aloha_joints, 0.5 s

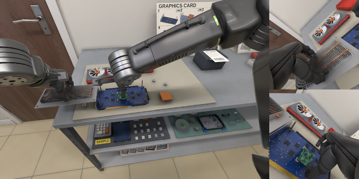R joints 127 19 -117 118 76 -66 101, 471 -6 48, 0 0 -100, 100 1 0, 31, tips 13 9 91, 13 69 92, 5 37 62, -8 34 56, -18 33 50. L joints 142 54 -128 132 79 -65 78, 449 183 90, 0 -1 -100, -100 -1 0, 53, tips 13 -6 105, 20 -72 106, 5 -72 105, -9 -35 47, -18 -35 43. Torso joints 533. Base. Camera 134 -10 385, 70 -10 -71, -14 -99 0
[2.479, 0.944, -2.232, 2.308, 1.376, -1.141, 1.370, 0.66, 0.013, -0.006, 0.105, 0.020, -0.072, 0.106, 0.005, -0.072, 0.105, -0.009, -0.035, 0.047, -0.018, -0.035, 0.043, 2.208, 0.330, -2.043, 2.052, 1.326, -1.150, 1.767, 0.39, 0.013, 0.009, 0.091, 0.013, 0.069, 0.092, 0.005, 0.037, 0.062, -0.008, 0.034, 0.056, -0.018, 0.033, 0.050, 0.533, 0.000, 0.000, 0.000]

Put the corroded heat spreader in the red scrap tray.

[2.481, 0.944, -2.231, 2.308, 1.378, -1.142, 1.369, 0.48, 0.014, -0.021, 0.104, 0.019, -0.063, 0.105, 0.005, -0.063, 0.104, -0.009, -0.035, 0.047, -0.018, -0.035, 0.043, 2.134, 0.310, -2.086, 2.064, 1.217, -1.136, 1.844, 0.39, 0.013, 0.011, 0.091, 0.013, 0.068, 0.092, 0.005, 0.037, 0.062, -0.009, 0.034, 0.056, -0.018, 0.032, 0.050, 0.533, 0.000, 0.000, 0.000]
